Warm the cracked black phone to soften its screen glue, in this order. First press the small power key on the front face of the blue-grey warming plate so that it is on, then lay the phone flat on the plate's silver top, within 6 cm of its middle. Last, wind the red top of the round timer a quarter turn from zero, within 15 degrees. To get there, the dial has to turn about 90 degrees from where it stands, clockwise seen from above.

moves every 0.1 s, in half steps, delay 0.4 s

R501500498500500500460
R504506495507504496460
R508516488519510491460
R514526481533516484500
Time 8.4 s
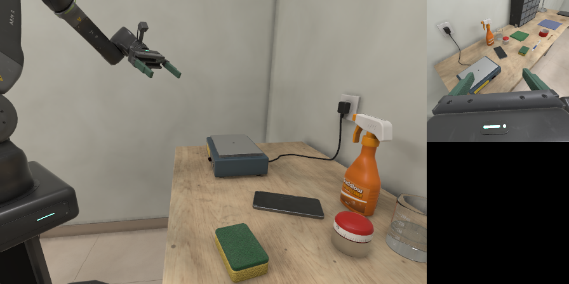C517 R461502432570549449443497418110e387421395

R516534479543522479500
R518538478546526477460
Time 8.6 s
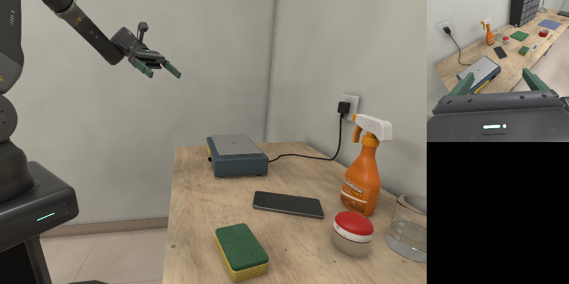C517 R461502433570549449442498418110e387421396

R519540476547528480460
R519540476549528480460
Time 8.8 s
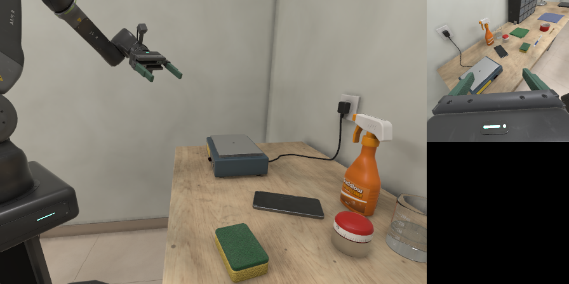C517 R462504431570551450439508421103e388421395

R517538476549528480468
R517538476548530482500
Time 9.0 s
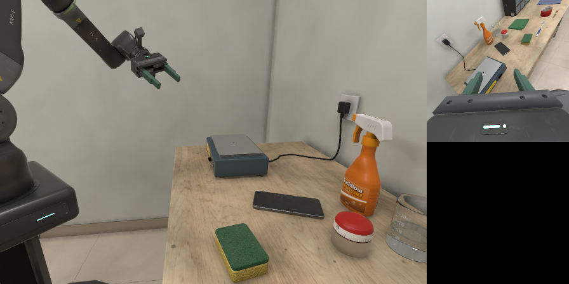C517 R464508429570553453433527430065e389420395

R518540478548530484500
R518540478546532484500
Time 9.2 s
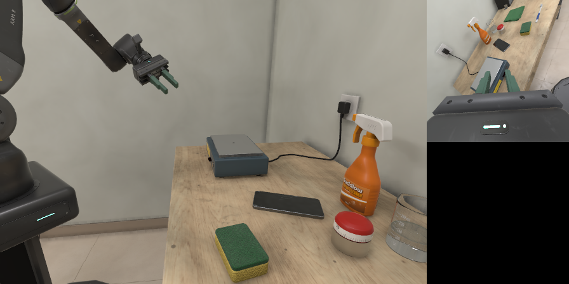C517 R466513427570556455429543444021e390421394

R518538478548532484500
R518538478547532486500
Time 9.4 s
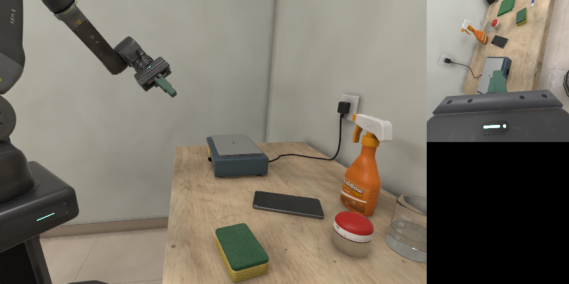C517 R468517424569559458428557461000e392421394

R519538476547534488500
R520538479546536490500
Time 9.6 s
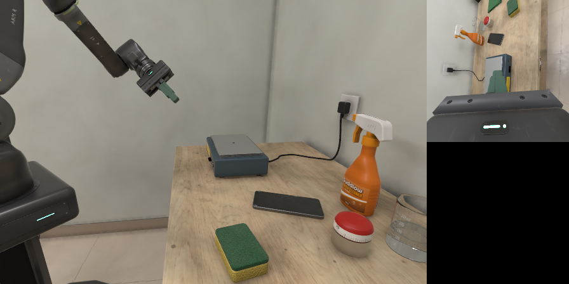C517 R471522422568562461428567481000e393421393

R520538479546536490500
R520536479546536490500
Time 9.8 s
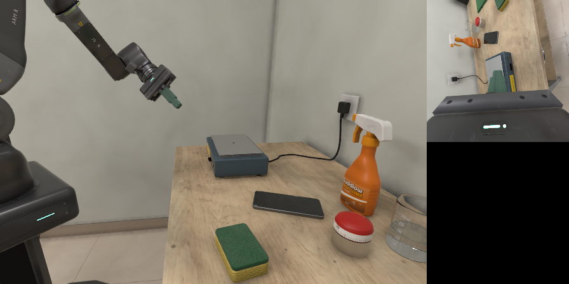C517 R473526420567565464431573503000e395421393

R518536478544538491500
R518536480543540493500
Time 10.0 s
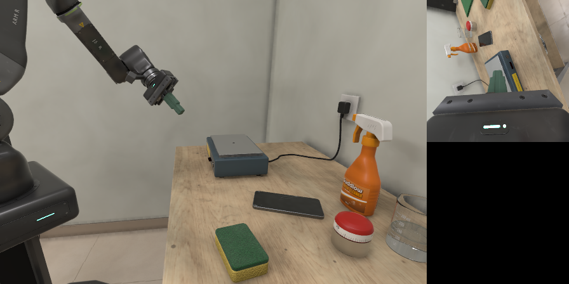C517 R475531418565568467437573525000e398421393

R520536481545540496500
R520536481545540496500
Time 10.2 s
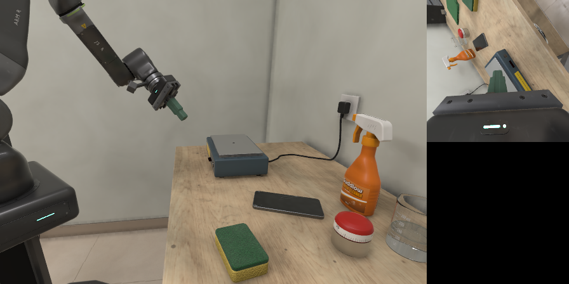C517 R477535416564571470444569546000e400422393

R520536481542540497500
R520536481540540498500
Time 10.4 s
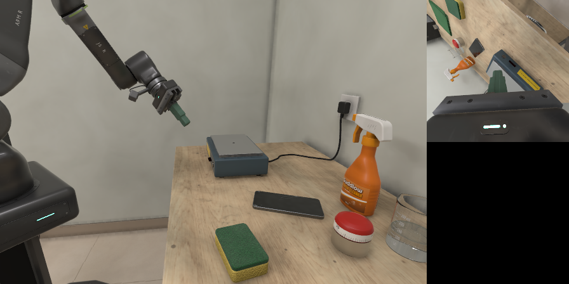C517 R479539413561574473454562564000e403423392

R522534481540542498500
R520532481539542500500
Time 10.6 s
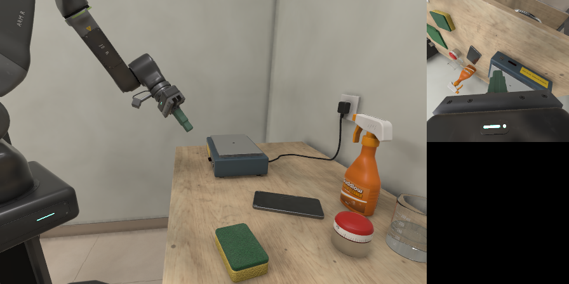C517 R482543412559577476467550580000e406424392

R519530482537542502500
R514524485531534500500
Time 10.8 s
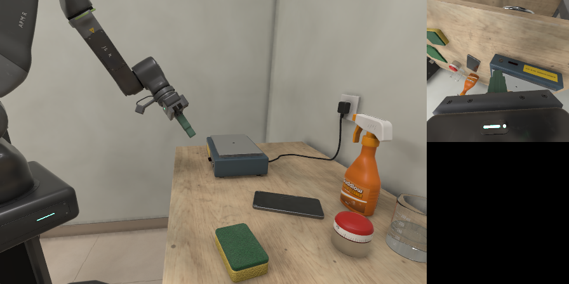C517 R484547410556580480480537591000e410425391

R509518490521524499500
R506510493512514501500
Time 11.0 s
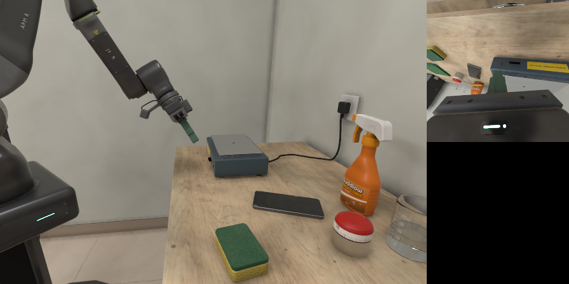C517 R487551408553583483496522597000e414426391

R503504497508506500500
R501500496504504499500
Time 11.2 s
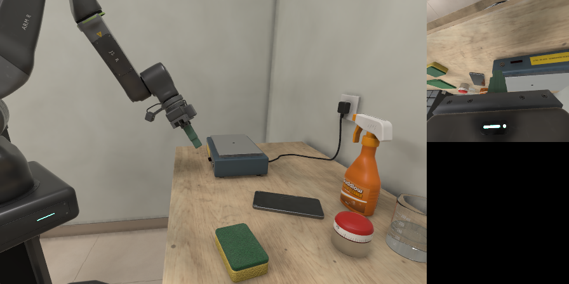C517 R489555406550585487511509599000e417427390

hold
hold
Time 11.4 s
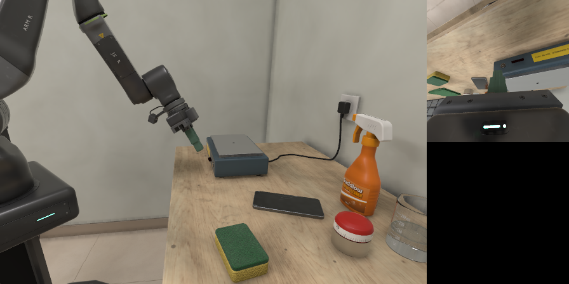C517 R490556405549586489519502598000e420428389

hold
hold
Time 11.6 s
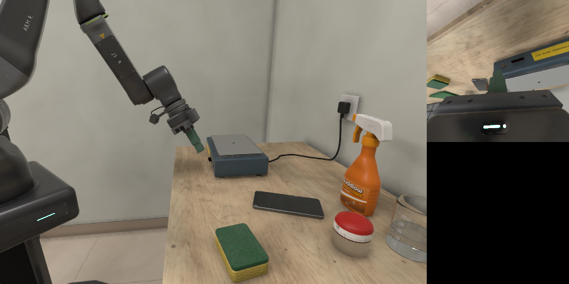C517 R490557405549587490521500598000e420428389

hold
hold
R497498497
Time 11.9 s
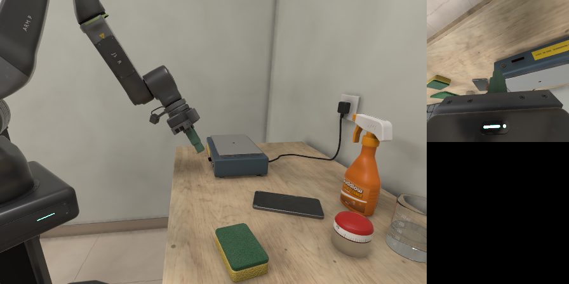C517 R490557405549587490521500598000e421428388

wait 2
R500502500
R504522501
R506544500
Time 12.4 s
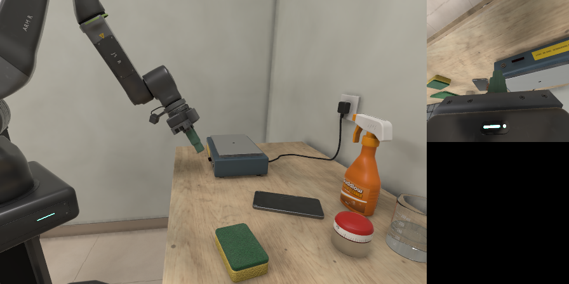C517 R490557405549587490521500598000e420428388

R509556498
R513554499500498500500
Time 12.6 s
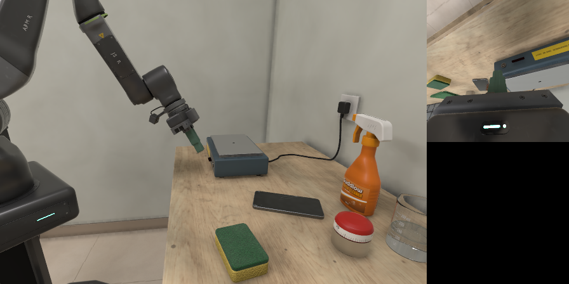C517 R490557405549587490521500598000e420428388

R518536503
R522516502
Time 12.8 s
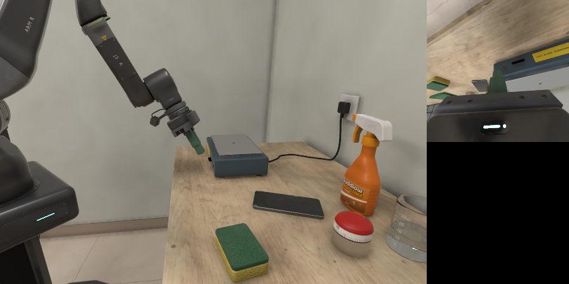C517 R490560405549586490521500598000e422429389

R520504501500500500500
R515500500
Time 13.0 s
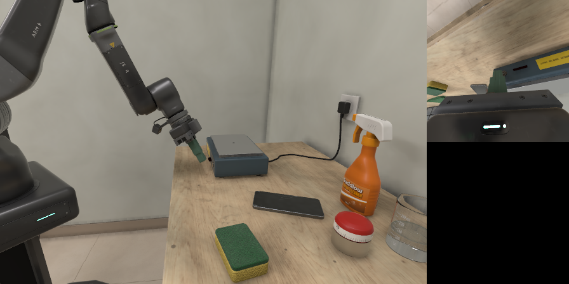C517 R492566405549587489521500598000e428433390

hold
hold
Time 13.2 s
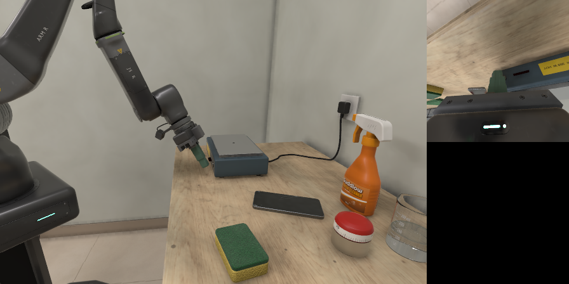C517 R494570406549587490520500598000e433436391

R488494499
R475490493
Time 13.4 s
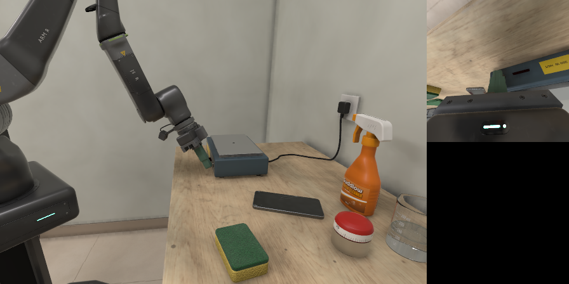C517 R496570406549587490521500598000e434438392

R471476471
R478468444
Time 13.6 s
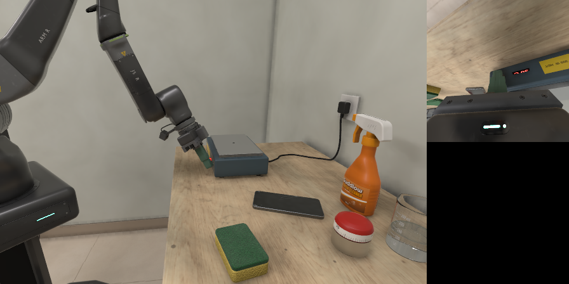C517 R496570406549587490521500598000e434438392

R505470422500502500500
R535480410
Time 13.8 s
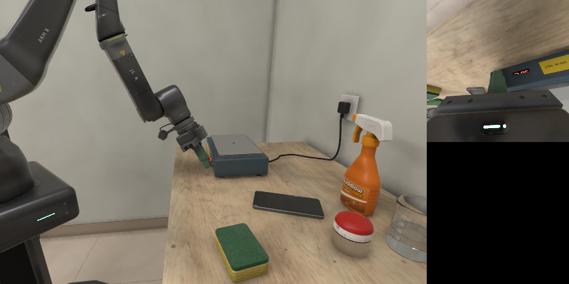C517 R495570406549587490520500598000e434437392

R561488415500502500500
R574492425500504500540
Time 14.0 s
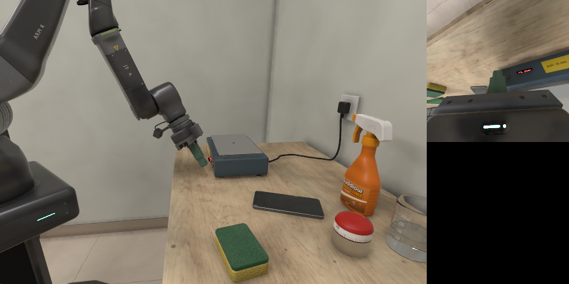C517 R492567402549587490520500598000e431435389

R587498441500504500540
R595502455500502500540
